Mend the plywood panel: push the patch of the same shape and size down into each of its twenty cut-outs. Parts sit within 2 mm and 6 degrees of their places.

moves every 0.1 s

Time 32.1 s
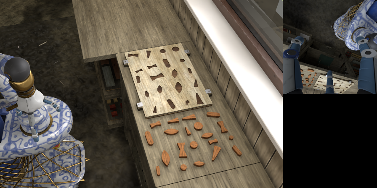C549 R407731420500600500486500599142t500418647i571541647m429541647e349699467

hold
B502499501
B509496502
B518492504
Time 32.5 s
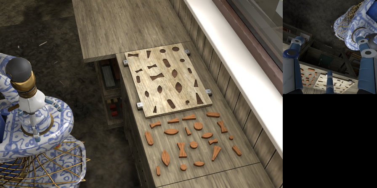C549 R409731419500600500486500599142t500418647i571541647m429541647e350699466

B527488507
B534485509
B540483510
B546480511
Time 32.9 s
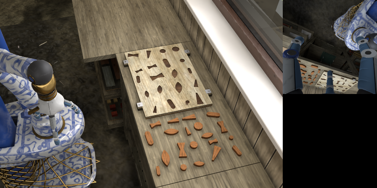C549 R428731416500600500483500599142t500418647i571541647m429541647e365699462

B550478513
B552478513
B552478513
B550478513
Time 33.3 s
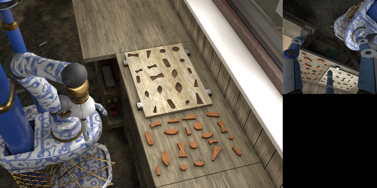C549 R454731413500600500479500598142t500418647i571541647m429541647e390699457

B548479513
B544481511
B538484509
B531487508
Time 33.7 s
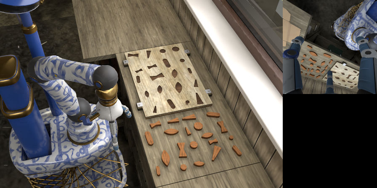C549 R476731411500600500476500597142t500418647i571541647m429541647e411699452

B523490506
B515493504
hold
hold
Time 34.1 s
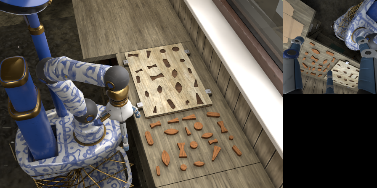C549 R482731411500600500475500597142t500418647i571541647m429541647e419699451

hold
hold
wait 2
Rt500502500i495497501m505497501
Rt500519506i480488506m520488506
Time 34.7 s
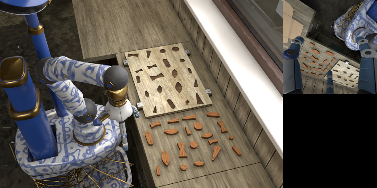C549 R482731411500600500475500597142t500418647i571541647m429541647e419699451

Rt500524506i478487506m522487506
Rt500522505i478488504m522487504
Rt500513501i485492501m515492501
Rt500509500i490494499m510494499
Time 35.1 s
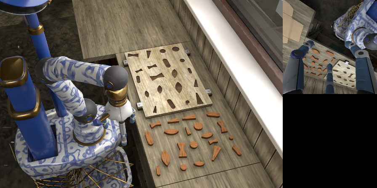C549 R482731411500600500475500597095t500442653i547527653m453527653e419699451

Rt500508499i492495498m508496498
Rt500510498i493496498m507496498
Rt500512496i493496497m507496497
Rt500513496i493496497m507496497
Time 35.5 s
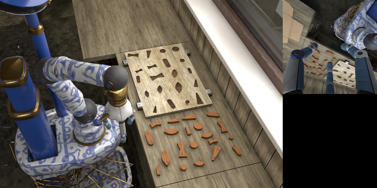C549 R482731411500600500475500597068t500456651i536521650m464521650e419699451

Rt500510496i494496497m506496497
hold
R501501501t500507499i494497499m506497499
R505505506500502500500t500510499i490495499m510495499
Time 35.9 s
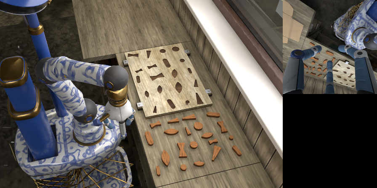C549 R482732411500600500475500597051t500467647i530517647m471517647e419699451

R510510512500505500500t500504499i494497498m505497498
R516516519500506500500t500513495i483490493m517490493
R520520524500505500500t500504500i497498500m503498500
R524523528500505500500i499499502m501499502
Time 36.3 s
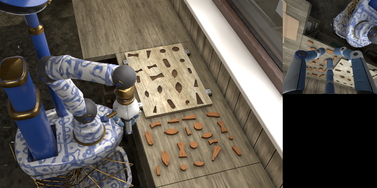C549 R487737417500600500481500598026t500478644i518510644m482510644e419699453

R525525530500506500500i504502503m496502503
R526525531501506499500t500509496i487492494m513493494
R526525531501505499500t500501500i499500500m501500500
R526525530500505499500t500505498i493496497m507496497
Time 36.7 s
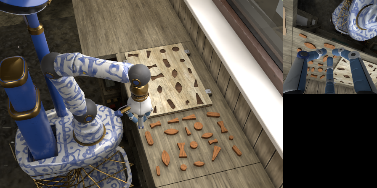C549 R500749432500600500490500600015t500482644i513507643m487508643e424697456

R526525530500506500500t500495503i507504503m494504503
R525526531501506500500t500497502i505503502
R525527530501505499500
R524527529500505499500m497501501
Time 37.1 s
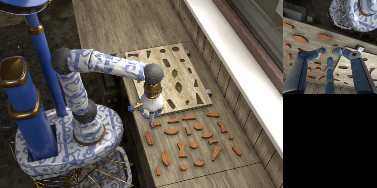C549 R511761445499600500499500600026t500478647i518511646m482511646e432696461

R523527527500506499500
R518524521500506499500
R512520514501505499500
R506514508501505499500
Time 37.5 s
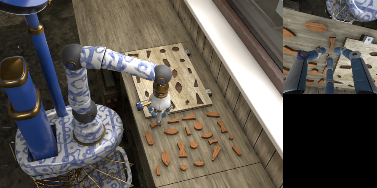C549 R519771455500600500507500600028t500478647i519511646m481511646e440695465

R503508503500504499500
R501504501500502500500
R500501500500501500500
hold
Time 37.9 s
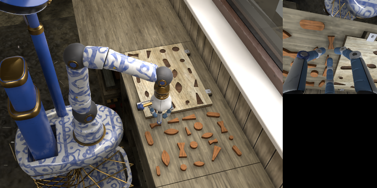C549 R520774456500600500511500599028t500478647i519511646m481511646e441695466

hold
hold
hold
hold
R498512501
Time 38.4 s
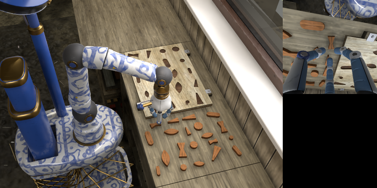C549 R519773456500600500511500599028t500478647i519511646m481511646e441695466

R496523503500499500500
R497521502
R499514501
R500509500
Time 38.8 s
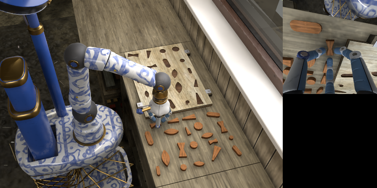C549 R518782456500600500510500599028t500478647i519511646m481511646e442695466

R500506500
R500503500
R500501500
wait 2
Rt500508500i493496500m506497500
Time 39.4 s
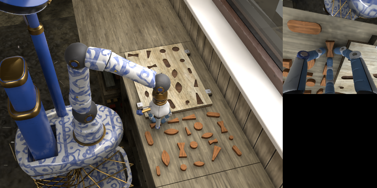C549 R518784456500600500510500599028t500478647i519511646m481511646e443695467

hold
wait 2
Rt500504499i496497499m502498500
Rt500505499i494496499m503498500
Rt500506498i492495498m504497499
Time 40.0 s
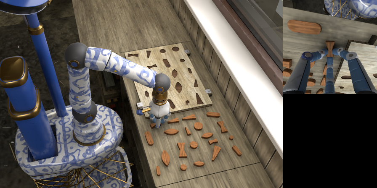C549 R518783456500600500510500599015t500486648i513508648m486508648e442695467

Rt500507497i491494497m505497498
Rt500507496i490493495m506496497
Rt500508495i490492494m507496496
hold
hold
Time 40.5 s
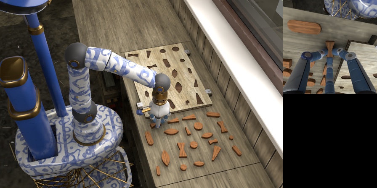C549 R518783456500600500510500599014t500486647i512507648m486508647e443695467

R500491500
R500481502
R499476512
R499477525
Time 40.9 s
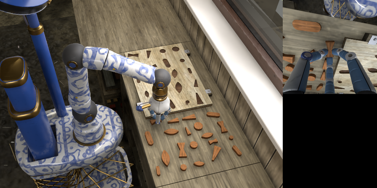C549 R518777459500600500510500599014t500486646i512507648m486508647e440695466

R499483538
R499490548
R498496552
R498499552501501501500
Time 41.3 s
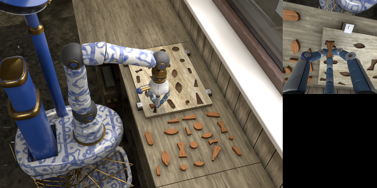C549 R518772478500600499510501599014t500486646i512507648m486508647e439695466

R499500552
R499500552
R498500552
R498501552
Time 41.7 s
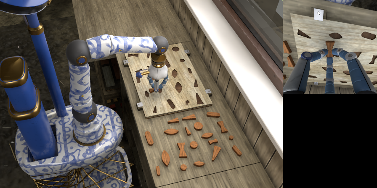C549 R518771500500600499511501599014t500486646i512507648m486508647e444696472

R499501552
R499500552
R499500552501501500500
R499501551
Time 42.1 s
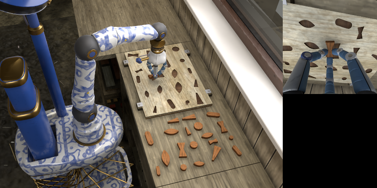C549 R517771523500600499512501599014t500486646i512507648m486508647e450697481

R498503548
R498505545
R499507536
R500509526
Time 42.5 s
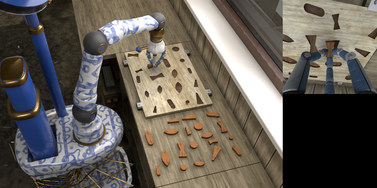C549 R517774543500600500512500599014t500486646i512507648m486508647e456700491

R500508514
R500507506
R500504501500501500500
hold
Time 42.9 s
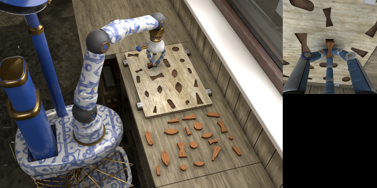C549 R517777547500600500513500599014t500486646i512507648m486508647e458701493

hold
hold
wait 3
R499502499501499500500
R499505499502498500500
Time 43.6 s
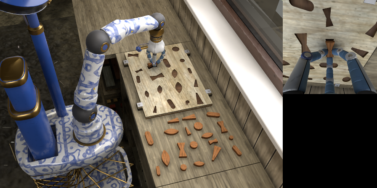C549 R517777546500600500513500599014t500486646i512507648m486508647e458701493

R499505499502499500500
R500505500
R500504500
R500504500
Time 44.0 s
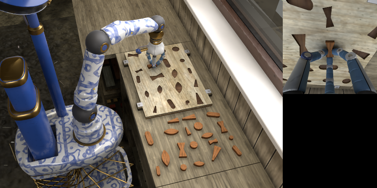C549 R517779546500600502512498599014t500486646i512507648m486508647e458701493

Rt500501501i499499499m501500500
Ri499499498
Rt500502501i499498497m503500499
Rt500503500i497497496m504500498
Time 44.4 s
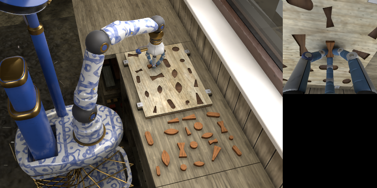C549 R517779546500600502512498599015t500486647i513508647m485509647e458701493

Ri497497497
R500501501t500500499i499499500m501499500
R500500501t500499499i500500501m499499500
Rt500498500i501501501m498500500
Rt500498500i502501500m498501500
R500499500t500497500i502501500m497501500
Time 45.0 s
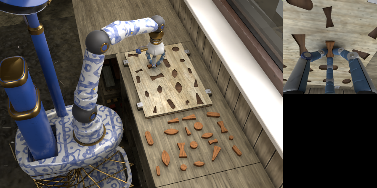C549 R517779546500600502512498599018t500484647i515509647m484509647e458701493

R500497500t500493500i505503500m495503500
R500491500i504502500m497502500
R500487500
R500490500i501500500
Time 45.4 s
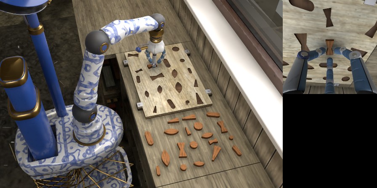C549 R517777546500600502512498599028t500478647i519511647m481511647e457701492

hold
hold
Rt500501500
R499500499t500504500i497498500m504498500
R498499498t500507500i495497500m506497500
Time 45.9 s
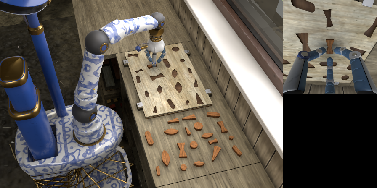C549 R516775546500600502512498599025t500480647i518511647m482511647e457701492

R496497498t500507499m506497499
R495498499t500507499i495497499m506496499
R496499499499500500500t500506500i495497500m505497500
R497500498t500505500i495497500m504497500
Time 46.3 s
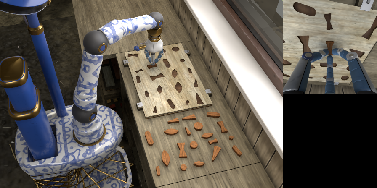C549 R515774546500600501512499599010t500488647i512507647m489507647e456700491

R497500498t500505500i496497500m505497500
R496501498t500505500i495497500m505497500
R496501499t500505500i495497500m505497500
R497500499499500500500t500504500i495497500m505497500
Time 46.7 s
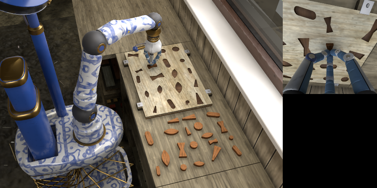C549 R513775545500600501512499599000t500493647i508505648m493504648e455700490

R499500499t500503499i496498498m504497498
R500501499t500506497i494496496m507496496
R500502499t500506497i494496496m507496496
R500506500
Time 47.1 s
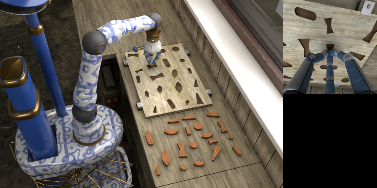C549 R513775545500600500512500599000t500493647i507504647m494504648e455700490

R500509500i494496497
R500509500
R500510500t500511494i487493492m513492492
R500511500499500500500t500516491i481489487m519489487
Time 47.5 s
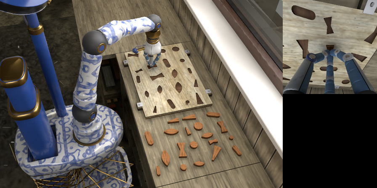C549 R513777545500600501512499599000t500494647i507504647m495504647e455700490

R499511500t500518490i479488485m521487485
hold
Ri480488486
hold
hold
R500511500
R500512500
R500513500
R500514500m520487486
hold
R500515500t500516491
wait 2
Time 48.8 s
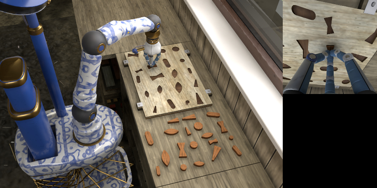C549 R513777544501600501512499599000t500495647i506504647m495504647e455700490

R500501497t500513492i483490488m517489488
R500489491t500499497i497498495m503497495
R499485477500503500500t500483500i512507499m487506499
R497490464500506500500t500481500i518510500m482510500
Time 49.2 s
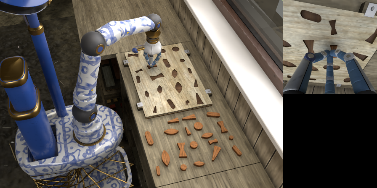C549 R513774540501600500513500599002t500490645i508504645m493504645e453699487

R498496456500508500500t500482501
R498498451500508500500m489506501
R497499449500508501500
R497499450499508501500m498501500
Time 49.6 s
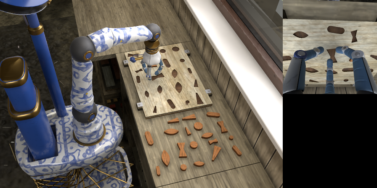C549 R511773519500600501525499597038t500473646i524513646m477513646e445696475

R498499450499508500500
R498500450499508500500
R497500450499508500500
R498500450499507500500e485501480
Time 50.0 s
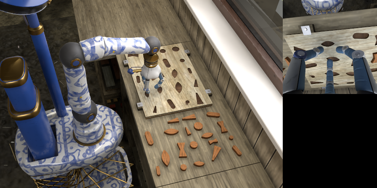C549 R510773497500600501537499593039t500473646i524514646m476514646e437695466

R498499449499507500500
R498499449499508500500
R497499450499508500500
R497500450499508501500
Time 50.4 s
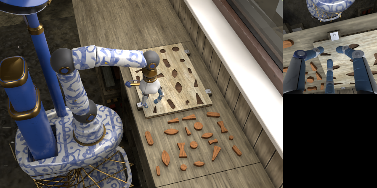C549 R508773475501600501547499588039t500472646i524514646m476514646e430696459

R498500450499508501500
R498501450499508500500
R498503451499508500500
R498505455498508500500
